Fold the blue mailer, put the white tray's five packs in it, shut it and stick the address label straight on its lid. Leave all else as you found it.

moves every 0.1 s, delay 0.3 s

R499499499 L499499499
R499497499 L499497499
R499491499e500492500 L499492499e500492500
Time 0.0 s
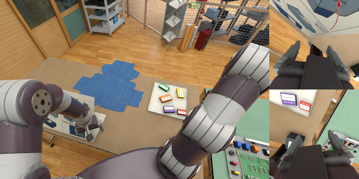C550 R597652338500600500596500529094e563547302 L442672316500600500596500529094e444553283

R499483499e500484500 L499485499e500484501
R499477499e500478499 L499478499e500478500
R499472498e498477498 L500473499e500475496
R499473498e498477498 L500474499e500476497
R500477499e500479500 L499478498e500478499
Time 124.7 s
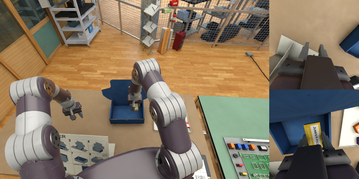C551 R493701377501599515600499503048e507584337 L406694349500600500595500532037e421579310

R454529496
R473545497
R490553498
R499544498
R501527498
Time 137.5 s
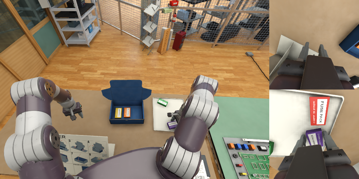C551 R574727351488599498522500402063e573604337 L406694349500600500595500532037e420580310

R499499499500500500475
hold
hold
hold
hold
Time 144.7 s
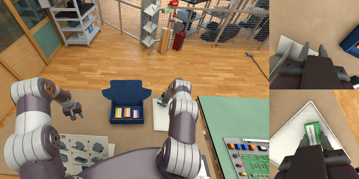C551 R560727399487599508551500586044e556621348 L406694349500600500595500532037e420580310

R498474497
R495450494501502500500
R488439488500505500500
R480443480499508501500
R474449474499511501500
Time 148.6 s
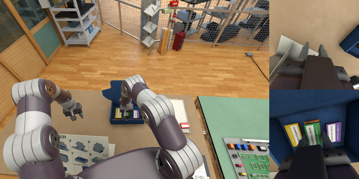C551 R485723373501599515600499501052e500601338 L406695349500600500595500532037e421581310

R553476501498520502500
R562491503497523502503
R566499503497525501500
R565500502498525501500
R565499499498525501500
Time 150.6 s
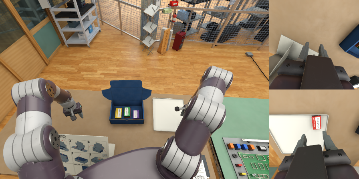C551 R592711350499600501506501400058e579589330 L406695349500600500595500532037e420581310

hold
hold
hold
R501516498
R501532498
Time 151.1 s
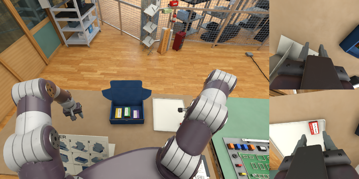C551 R593711350500600500504500400058e579589330 L406695349500600500595500532037e420581310

R500537498
R500532499
R499522499
R499512498
R499504498
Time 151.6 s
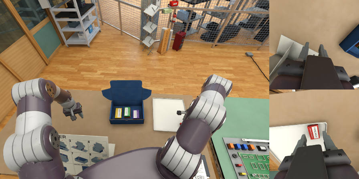C551 R594723350500600500504500400058e581602332 L406695349500600500595500532037e420581310

hold
hold
R500499500500500500472
hold
R499499499
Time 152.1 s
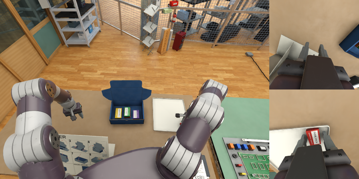C551 R594728349500600500504500400058e582605332 L406695349500600500595500532037e420581311

hold
hold
hold
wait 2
R498499499
hold
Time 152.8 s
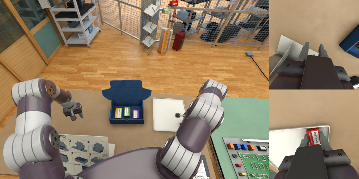C551 R594729350500600500504500400039e581606332 L406695349500600500595500532037e420581310

hold
hold
R495473500500498500500
R489448502500495500500
R476440506500488500500
R462449509500482500500
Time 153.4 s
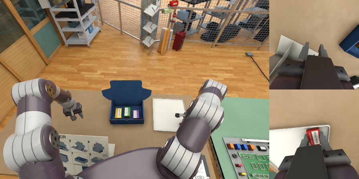C551 R592725349500600500505500400039e580602332 L405695349500600500595500532037e420581310

R449464512499476500500
R441479514499472501500
R437491515499470501500
R436497516500469501500
R436498516500469501500
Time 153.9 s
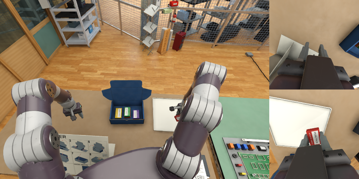C551 R572703355501600500538500408039e563581334 L406695349500600500595500532037e420581311

R435499515500469501500
R435499515500469501500
R435499516500468501500
R435499516500468502500
R435500515500469502500
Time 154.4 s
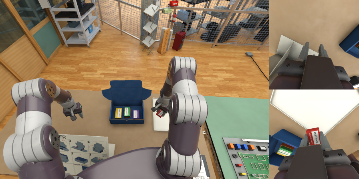C551 R540703363502600500581499441039e538580340 L406695349500600500595500532037e420581310

R437504515500470501500
R441513514500472501500
R459532509501480501500
R479548504501490501500
R494543501
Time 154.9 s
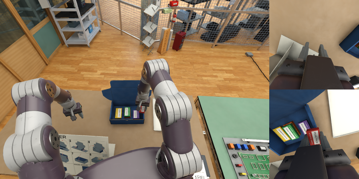C551 R507705372501600499600498492039e516587341 L406695349500600500595500532037e421581310

R499528500501499501500
R501514499
R501507498501500501510
R500502499500500500508
R500501499500500500500
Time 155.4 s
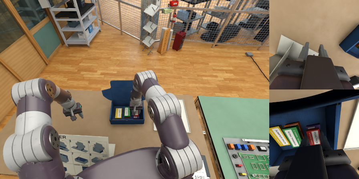C551 R502723373501600500600499501039e512603344 L406695349500600500595500532037e420581310

R500500499
hold
hold
hold
hold
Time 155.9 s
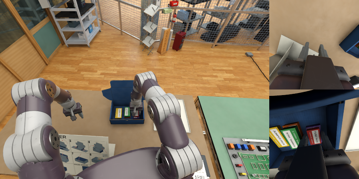C551 R502723373500600500600500501047e512604344 L406695349500600500595500532037e421581310

R501499499
hold
R502499500
hold
R501499499
hold
R500495499
R500472499
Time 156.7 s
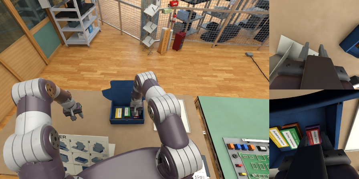C551 R502723373500600500600500501047e512604344 L406695349500600500595500532037e421581310

R499447500500500500492
R497434503502500500500
R495433506503500500483
R492434510505500500500
R490434512506500500486
R489434513506500500500
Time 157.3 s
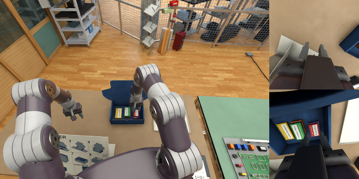C551 R501702374500600502600500501026e514583338 L406695349500600500595500532037e421581310

R489434514507500500489
R491436516507500499500
R493439519507500499500
R495444526506500500500
R497452533505500500500
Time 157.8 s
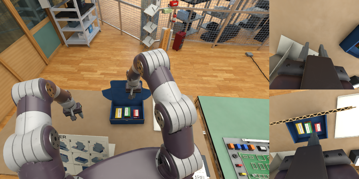C551 R496669380500599515600500501000e515562326 L406695349500600500595500532037e421581310

R500472538504500500500
R501492537
R501506524
R501512506501500500500
R501515490
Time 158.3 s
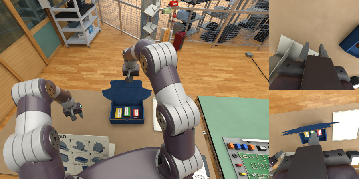C551 R494647396500597523600500501000e516561327 L406695349500600500595500532037e421581311

R501514481
R500512474
R500515469498500500500
R500518468497500500500
R500521469496500500500
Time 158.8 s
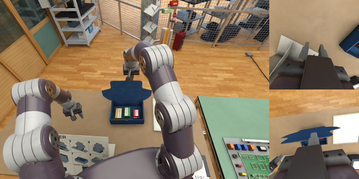C550 R494652396500597525600500501000e516560326 L406695349500600500595500532037e420581311

R500526471496500499500
R500528474497500500500
R500528476497500500500
R501529478497500500500
R501530482497500500500
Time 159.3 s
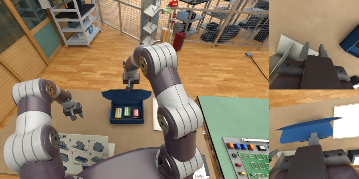C550 R494659380500598521600499501000e515558321 L406695350500600500595500532037e420581311

R501532487496500500500
R502533492495500500500
R502531495495500500500
R502519482496500500500
R502506469
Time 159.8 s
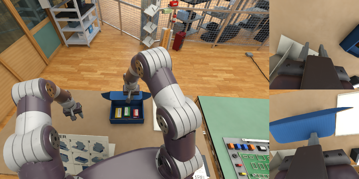C550 R494674372500599515600500501000e512565326 L406695349500600500595500532037e420581311

R501499474
hold
hold
hold
hold
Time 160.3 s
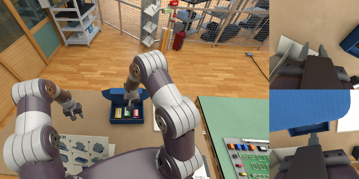C551 R495681362500599511600500501000e511565324 L406695349500600500595500532037e421581310

hold
R514498502502490499510 L504496508502512501500
R528498506503480499509 L508493518505525502500
R535499509503475499500 L511491523506530502500
R535500511502474499500 L511491524506530502497
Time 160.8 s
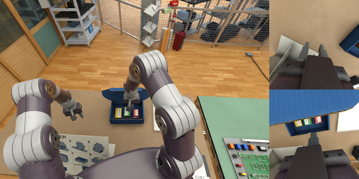C551 R495681362500599511600500503000e512565324 L406695349500600500595500531037e421581310

R534500511503474499500 L510492524505530502497
R533499510503474498505 L510493524505531502500
R532499511503474498500 L510493522506530501500
R531499512503474498504 L510492522506530501500
R530499514503474499500 L510491522506530502500
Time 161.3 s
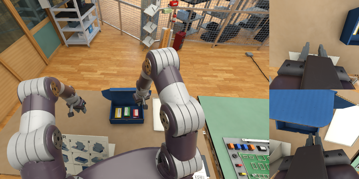C551 R512681368495599515589498546009e524564327 L411691362499600510597503478034e425581312

R529499516503474499504 L510491523506530502500
R527500519503474498500 L511492523506530502500
R526500520503474498503 L511492523506531501500
R525500521503474498500 L511492523506531501500
R523499522503475499504 L511492522506530501500
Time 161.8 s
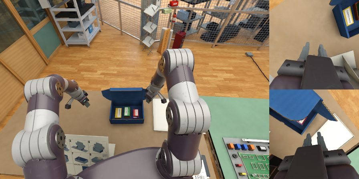C551 R527681376489598516558493581023e536567330 L416687374504598519571510431034e427583315

R521499523503475499500 L513492523506530502500
R517500524503476499500 L516493524506529502500
R501502525503480499500 L526495525505525501500
R486503524502486499500 L533499524504519501500
R485502515502492499500 L523500515503510500500
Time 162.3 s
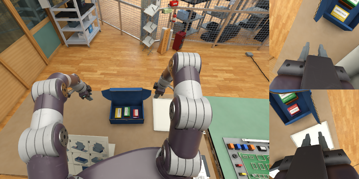C551 R539681388484598514516488598030e544574335 L422684387513596523524520405034e429589318

R492500504501498500503 L508500505
R497498498
hold
L499498497500500500500
hold
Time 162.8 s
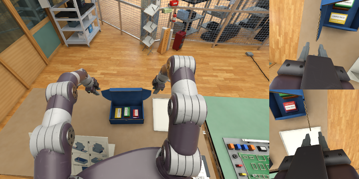C551 R536682396482598513498487599033e542578338 L433684395517596524502524403034e433595320

hold
L500500499
hold
hold
hold
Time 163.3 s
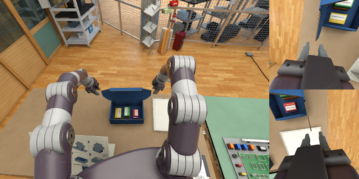C551 R536682396482598513498486599033e542579339 L432683395517596524502524403034e433595320

L499498498
R499499498
L499499498
hold
hold
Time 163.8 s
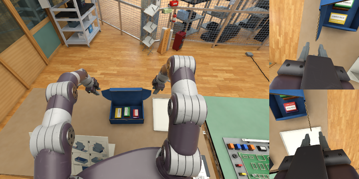C551 R536682396482598513499486599033e542578339 L433683395517596524502524403034e433594320

hold
R490498498501500500496 L509499498500500500496
R481498496500500500493 L518499498500500500493
R476499495 L523499497
R478500495500500500483 L522499497500500500483
R485499497 L514499498
